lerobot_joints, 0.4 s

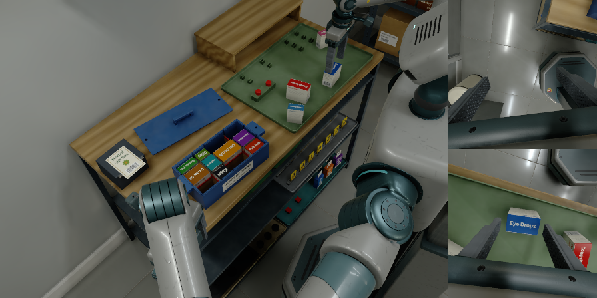R joints 101 95 -102 132 -91 90 -135, 354 -490 97, -1 1 -100, 14 99 1, 81. L joints 118 82 -91 126 -70 109 -128, 391 448 272, 0 0 -100, 9 -100 0, 128. Torso joints 652. Base. Camera 116 669 1087, 34 -51 -79, -88 -47 -8
{"right_j1.pos": 101.3, "right_j2.pos": 95.0, "right_j3.pos": -102.4, "right_j4.pos": 132.1, "right_j5.pos": -90.9, "right_j6.pos": 89.9, "right_j7.pos": -134.8, "right_grip.pos": 63, "left_j1.pos": 117.8, "left_j2.pos": 81.7, "left_j3.pos": -90.5, "left_j4.pos": 125.8, "left_j5.pos": -70.3, "left_j6.pos": 109.2, "left_j7.pos": -127.7, "left_grip.pos": 100, "t1.pos": 651.6, "forward.pos": 0.0, "left.pos": 0.0, "turn_left.pos": 0.0}

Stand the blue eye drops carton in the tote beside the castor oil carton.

{"right_j1.pos": 101.1, "right_j2.pos": 94.7, "right_j3.pos": -102.4, "right_j4.pos": 132.2, "right_j5.pos": -91.0, "right_j6.pos": 89.7, "right_j7.pos": -134.4, "right_grip.pos": 63, "left_j1.pos": 117.8, "left_j2.pos": 81.7, "left_j3.pos": -90.5, "left_j4.pos": 125.8, "left_j5.pos": -70.4, "left_j6.pos": 109.2, "left_j7.pos": -127.7, "left_grip.pos": 100, "t1.pos": 651.6, "forward.pos": 0.1, "left.pos": 0.1, "turn_left.pos": 0.0}
